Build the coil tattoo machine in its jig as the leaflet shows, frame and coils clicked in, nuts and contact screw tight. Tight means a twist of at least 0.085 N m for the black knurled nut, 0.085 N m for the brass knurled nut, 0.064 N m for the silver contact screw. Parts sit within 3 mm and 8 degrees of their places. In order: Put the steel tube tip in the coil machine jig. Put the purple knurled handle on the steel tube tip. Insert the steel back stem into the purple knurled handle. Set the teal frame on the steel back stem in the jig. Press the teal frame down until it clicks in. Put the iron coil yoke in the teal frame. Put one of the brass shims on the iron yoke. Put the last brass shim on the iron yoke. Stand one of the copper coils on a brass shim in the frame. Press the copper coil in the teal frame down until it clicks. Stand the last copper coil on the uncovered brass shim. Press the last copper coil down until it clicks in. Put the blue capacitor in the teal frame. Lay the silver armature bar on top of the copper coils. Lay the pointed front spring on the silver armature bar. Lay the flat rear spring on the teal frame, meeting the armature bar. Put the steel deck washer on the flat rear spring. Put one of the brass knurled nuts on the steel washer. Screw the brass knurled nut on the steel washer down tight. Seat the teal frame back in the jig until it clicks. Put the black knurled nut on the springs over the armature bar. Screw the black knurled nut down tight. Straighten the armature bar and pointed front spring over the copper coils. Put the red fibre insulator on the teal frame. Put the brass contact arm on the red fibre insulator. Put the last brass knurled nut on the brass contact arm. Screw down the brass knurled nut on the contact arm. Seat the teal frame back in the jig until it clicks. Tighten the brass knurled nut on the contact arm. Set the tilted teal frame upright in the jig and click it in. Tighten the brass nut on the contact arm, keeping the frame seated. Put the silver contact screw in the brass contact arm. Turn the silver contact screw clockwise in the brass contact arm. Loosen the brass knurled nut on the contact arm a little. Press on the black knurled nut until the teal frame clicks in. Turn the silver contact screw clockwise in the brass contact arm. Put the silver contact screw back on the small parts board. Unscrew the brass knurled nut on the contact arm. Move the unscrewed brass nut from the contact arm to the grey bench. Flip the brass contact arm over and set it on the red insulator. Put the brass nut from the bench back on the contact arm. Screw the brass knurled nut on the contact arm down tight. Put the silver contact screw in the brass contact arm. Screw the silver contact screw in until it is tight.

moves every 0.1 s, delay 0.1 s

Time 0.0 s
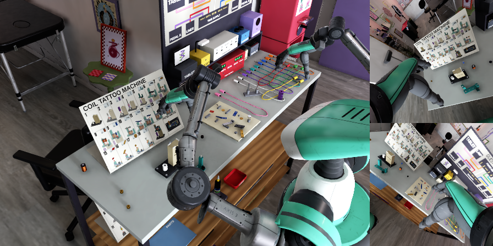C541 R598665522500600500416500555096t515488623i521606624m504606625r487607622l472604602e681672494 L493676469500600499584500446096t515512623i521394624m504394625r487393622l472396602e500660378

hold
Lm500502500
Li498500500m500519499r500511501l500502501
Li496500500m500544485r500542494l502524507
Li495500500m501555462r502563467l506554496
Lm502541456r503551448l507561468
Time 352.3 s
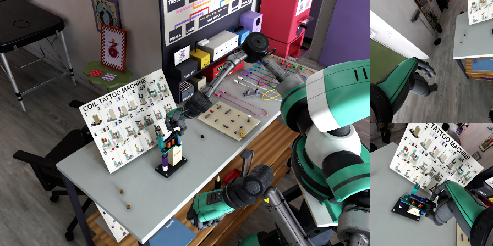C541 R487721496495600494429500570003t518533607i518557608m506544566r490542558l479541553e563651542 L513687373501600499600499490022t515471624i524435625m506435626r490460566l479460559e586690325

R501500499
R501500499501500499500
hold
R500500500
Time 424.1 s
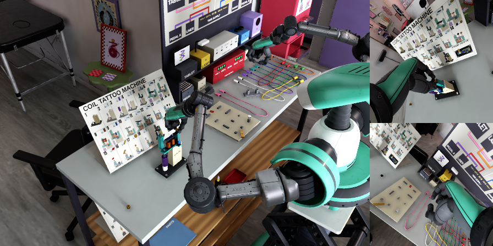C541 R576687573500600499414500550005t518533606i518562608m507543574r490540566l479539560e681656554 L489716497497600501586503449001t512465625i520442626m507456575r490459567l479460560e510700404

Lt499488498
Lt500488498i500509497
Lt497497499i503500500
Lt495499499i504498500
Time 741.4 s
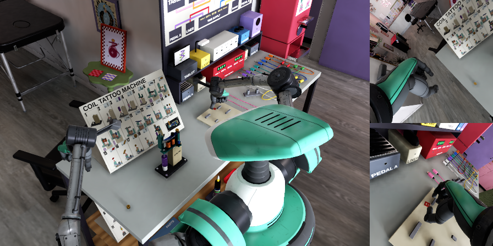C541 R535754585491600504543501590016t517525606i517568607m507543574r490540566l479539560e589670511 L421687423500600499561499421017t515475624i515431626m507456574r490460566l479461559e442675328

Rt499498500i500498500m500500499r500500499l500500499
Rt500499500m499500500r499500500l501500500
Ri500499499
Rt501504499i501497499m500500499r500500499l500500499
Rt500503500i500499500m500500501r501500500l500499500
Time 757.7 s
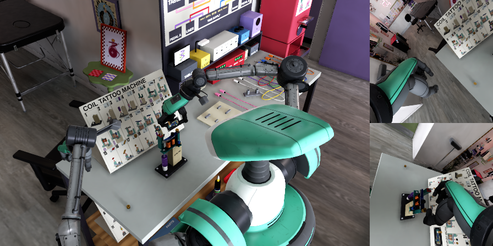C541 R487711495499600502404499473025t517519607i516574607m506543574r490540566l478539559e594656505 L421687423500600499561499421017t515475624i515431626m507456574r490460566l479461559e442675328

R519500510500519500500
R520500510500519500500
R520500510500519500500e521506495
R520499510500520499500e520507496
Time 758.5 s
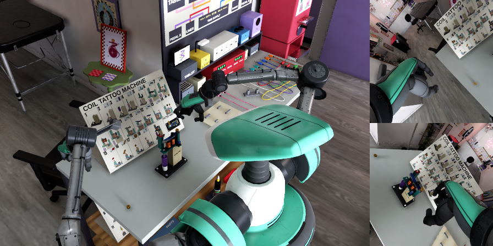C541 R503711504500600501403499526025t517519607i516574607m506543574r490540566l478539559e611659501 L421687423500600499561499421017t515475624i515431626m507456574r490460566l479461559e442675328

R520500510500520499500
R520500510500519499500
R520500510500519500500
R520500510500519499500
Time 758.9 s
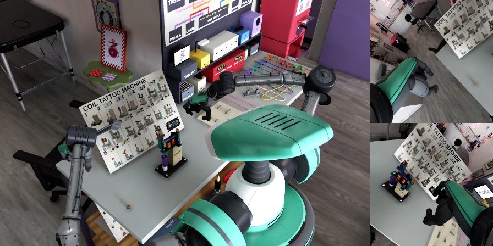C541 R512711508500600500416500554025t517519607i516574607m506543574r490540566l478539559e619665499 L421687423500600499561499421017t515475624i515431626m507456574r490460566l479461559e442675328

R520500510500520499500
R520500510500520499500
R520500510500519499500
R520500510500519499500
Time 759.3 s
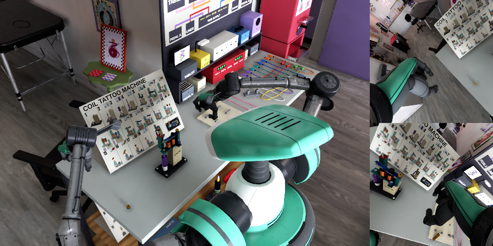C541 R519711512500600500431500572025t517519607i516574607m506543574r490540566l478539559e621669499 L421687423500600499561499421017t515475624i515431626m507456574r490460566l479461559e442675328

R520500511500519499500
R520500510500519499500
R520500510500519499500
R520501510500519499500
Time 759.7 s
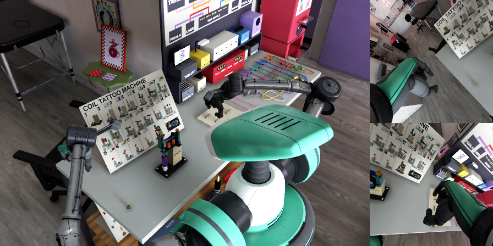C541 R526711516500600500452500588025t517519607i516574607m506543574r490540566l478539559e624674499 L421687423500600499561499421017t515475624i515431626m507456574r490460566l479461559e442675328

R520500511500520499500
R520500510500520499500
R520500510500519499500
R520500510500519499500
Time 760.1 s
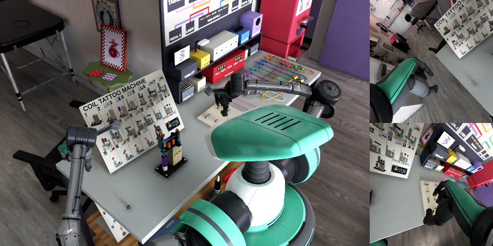C541 R534711520500600500478500598025t517519607i516574607m506543574r490540566l478539559e625677499 L421687423500600499561499421017t515475624i515431626m507456574r490460566l479461559e442675328

R520500510500519500500
R520500510500519500500
R520500510500519499500
R520500510500520499500
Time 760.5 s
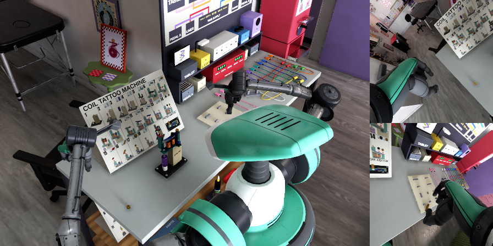C541 R542711524499600499504501600025t517519607i516574607m506543574r490540566l478539559e625681499 L421687423500600499561499421017t515475624i515431626m507456574r490460566l479461559e442675328

R519500510500520499500
R518500509500518499500
R518500509500517499500
R517500509500517500500
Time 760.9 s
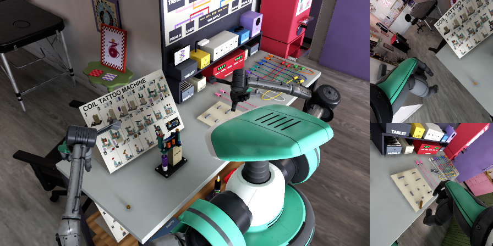C541 R550711528500600500531500595025t517519607i516574607m506543574r490540566l478539559e625682499 L421687423500600499561499421017t515475624i515431626m507456574r490460566l479461559e442675328

R518500509500519500500e505479494
R518500509500520500500e505470492
R518502508500520499500e504470492
R515507507500518499500e502477494
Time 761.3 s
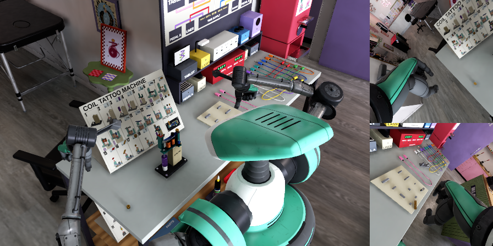C541 R557711532499600500554501584025t517519607i516574607m506543574r490540566l478539559e627676497 L421687423500600499561499421017t515475624i515431626m507456574r490460566l479461559e442675328

R515511508500516500500e501482494
R512525507500511500500e503481492
R509541506e499476492
R506552503e496485497
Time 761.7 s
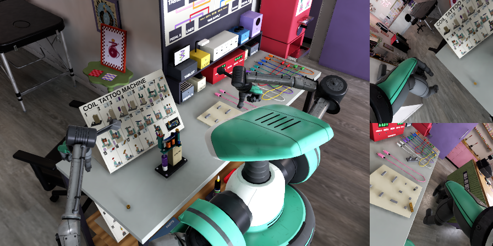C541 R563717535500600500571501570025t517519607i516574607m506543574r490540566l478539559e627668494 L421687423500600499561499421017t515475624i515431626m507456574r490460566l479461559e442675328

R502555501500500500500e495503505
R500555500
R499553500
R500546500
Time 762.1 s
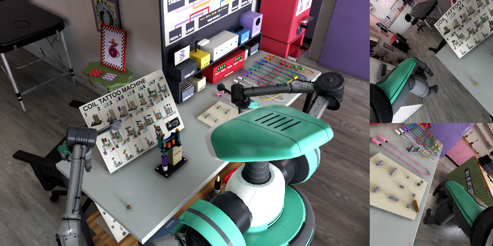C541 R564738535500600499572501569025t517519607i516574607m506543574r490540566l478539559e625668496 L421687423500600499562499421017t515475624i515431626m507456574r490460566l479461559e442676328

R500537500
R500523500
hold
hold
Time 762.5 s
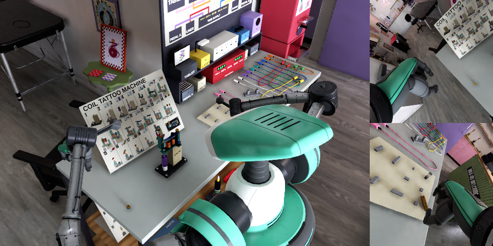C541 R565754535500600499572501569025t517519607i516574607m506543574r490540566l478539559e625678499 L421687423500600499561499421017t515475624i515431626m507456574r490460566l479461559e442676328

R500499499
hold
R500502500
R499510502
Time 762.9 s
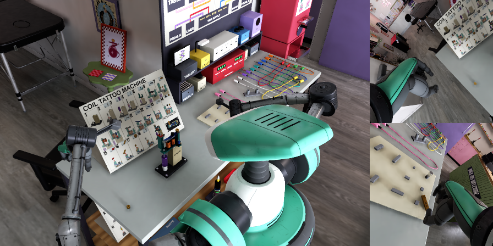C541 R564754535500600499572501570025t517519607i516574607m506543574r490540566l478539559e625679499 L421687423500600499561499421017t515475624i515431626m507456574r490460566l479461559e442676328

R499516502
R499516502
R501512501
R504506501
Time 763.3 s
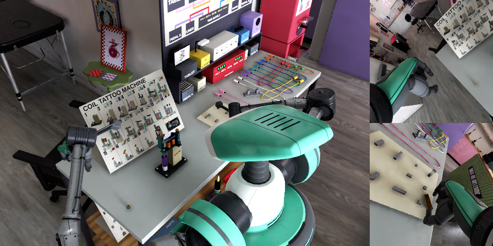C541 R564759536500600499572501570025t517519607i516574607m506543574r490540566l478539559e625686499 L421687423500600499561499421017t515475624i515431626m507456574r490460566l479461559e442676328

R507502500e497471501
R508499501
R508499502
R508500503
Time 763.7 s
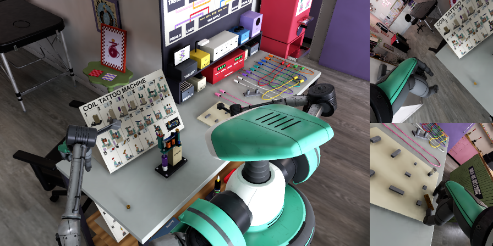C541 R566761536500600499572500570025t517519607i516574607m506543574r490540566l478539559e624679499 L421687423500600499561499421017t515475624i515431626m507456574r490460566l479461559e442675328

R508500504
R508499505
R507499505
R503498503
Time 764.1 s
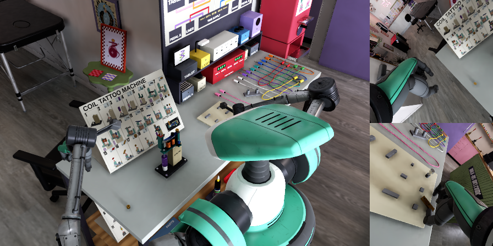C541 R570761538500600499572501570025t517519607i516574607m506543574r490540566l478539559e624673499 L421687423500600499561499421017t515475624i515431626m507456574r490460566l479461559e442675328

R499496501
R495490500
R492486501500499500500t500503500i500496501
R488484502500498500500t501509500i501491501
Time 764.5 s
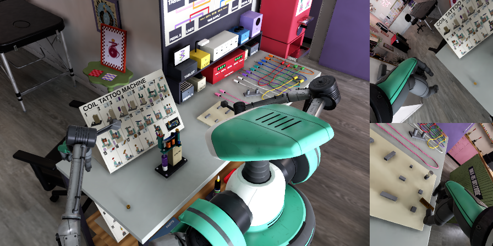C541 R570759538500600499572501569025t517519607i516574607m506543574r490540566l478539559e624671498 L421687423500600499561499421017t515475624i515431626m507456574r490460566l479461559e442675328

R487486502500498500500t500501500i500499500
R491492501500498500500i500499500
Rt500501500i501496500
Ri501495500
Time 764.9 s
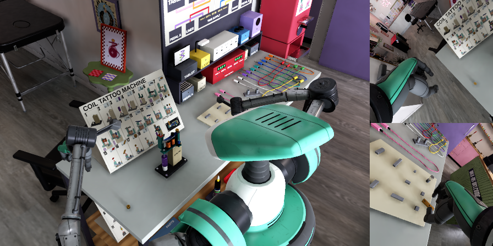C541 R565754539500600499570501571020t517522607i517570608m506543574r490540566l478539559e624674499 L421687423500600499561499421017t515475624i515431626m507456574r490460566l479461559e442675328

Rt500504500i500496500
Rt500504500
Ri500499500
R500500500500501500500
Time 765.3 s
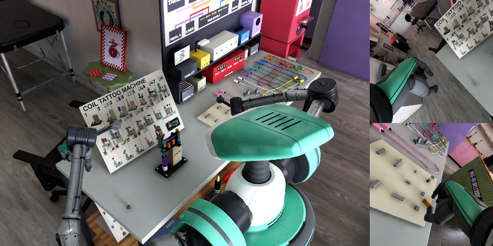C541 R565754539500600499570501572012t517527607i517565608m506543574r490540566l478539559e624674499 L421687423500600499561499421017t515475624i515431626m507456574r490460566l479461559e442675328

R501500500500504500500t500500499i500497499m500500499r500500499
R501501499501507501500t500501500i500499500m500500501r501500500e498507502
R502502499502511501500t500501499i500498499m499500500r500500499
R502503498502514501500t501501500i500501500m500500501r500500501e498514504
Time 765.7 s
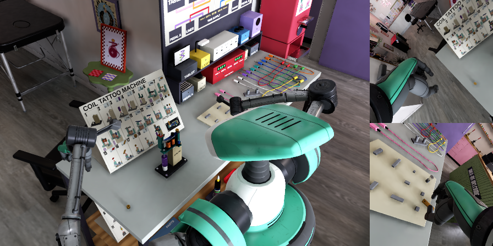C541 R565754539499600500573500568010t517528606i518564608m506543574r490540566l478539559e624676499 L421687423500600499561499421017t515475624i515431626m507456574r490460566l479461559e442675328

R503503499502515501500e496504504
R503503499502513502500
R501502499501511501500
R500501498501508501500
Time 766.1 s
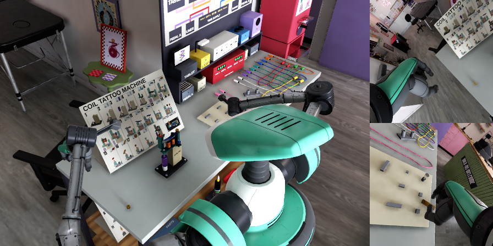C541 R566755539498600503585500553009t518529606i518564608m506543574r490540567l478539559e622679501 L421687423500600498561499421017t515475624i515431626m507456574r490460566l479461559e442676328

hold
hold
R500499500500500500500
hold
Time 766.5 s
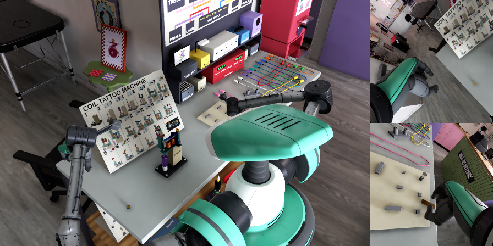C541 R566756538497600504588500547009t518529606i518565608m506543574r490540567l478539559e621678501 L421687423500600499561499421017t515475624i515431626m507456574r490460566l479461559e442675328

R500500500
R500503501
R500509501499501500500
R500512500
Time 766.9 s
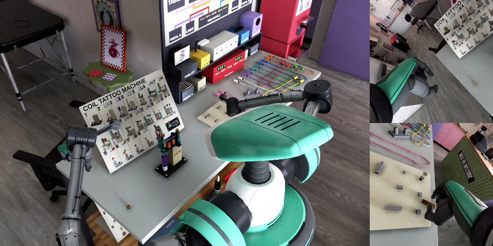C541 R566757539497600504589500547009t518529606i518565608m506543574r490540567l478539559e621678501 L421687423500600499561499421017t515475624i515431626m507456574r490460566l479461559e442675328

R500513500
R500509500
hold
hold
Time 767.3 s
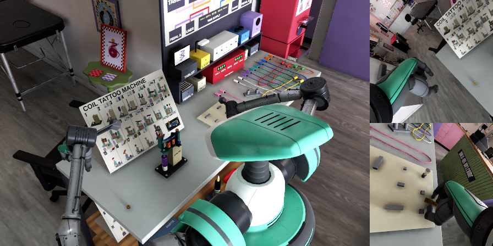C541 R567761539498600504589500546009t518529606i518565608m506543574r490540567l478539559e618676503 L421687423500600499561499421017t515475624i515431626m507456574r490460566l479461559e442675328

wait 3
R500501500
hold
R500502500
hold
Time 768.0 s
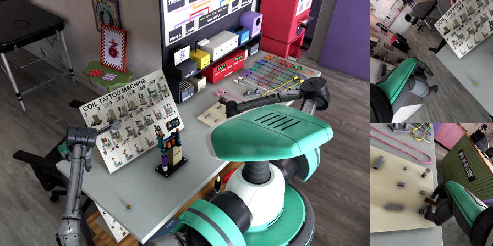C541 R566761539498600504589500546009t518529606i518564607m506543574r490540567l478539559e618676503 L421687423500600499561499421017t515475624i515431626m507456574r490460566l479461559e442675328

Rt499503500i500498500
R501501500t499505500i500496500
hold
R500501499t500503500i500496501
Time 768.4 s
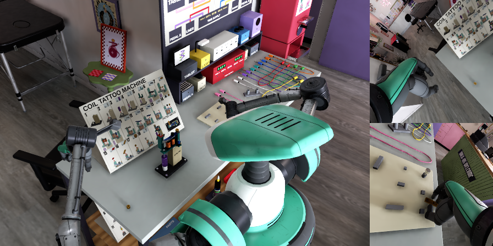C541 R567761539498600504589500546006t517532606i518563607m506543574r490540567l478539559e618676503 L421687423500600499561499421017t515475624i515431626m507456574r490460566l479461559e442675328

Ri500496501
Rt500501500i500496500
Rt500502500i500500501
R500502500t500500499i500499499m500500499r500500499
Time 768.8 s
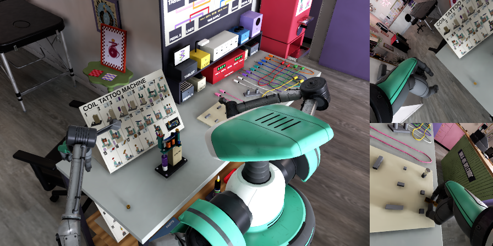C541 R567761539498600504589500546002t517534606i518559608m506543574r490540567l478539559e618676503 L421687423500600499561499421017t515475624i515431626m507456574r490460566l479461559e442675328

Rt501502498i501497498m500500497r500500497l501501498
Rt501501498
Rt501502499m500500497r500500497l501500497
R500500500i500497500m500500497r500500497l500500498
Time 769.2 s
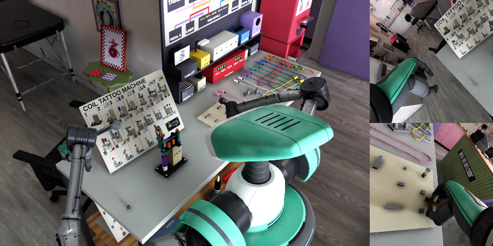C541 R567761539498600504589500546001t518534605i519558606m506543572r490540564l479540557e618676503 L421687423500600499561499421017t515475624i515431626m507456574r490460566l479461559e442675328

Rm500500497r500500497l500500498
R500501500t500503499m500500497r500500497l500500498
Ri501497499m500500497r500500497l500501498
Rm500500497l500501498
